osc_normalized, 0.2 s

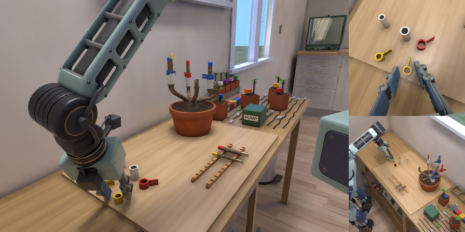R 401 371 41, 43 -23 -87, -47 -88 0, 39. Camera -50 416 376, 86 -38 -33, -42 -91 -4

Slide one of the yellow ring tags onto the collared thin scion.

[0.001, 0.000, -0.026, 0.000, 0.000, 0.000, 0.44]
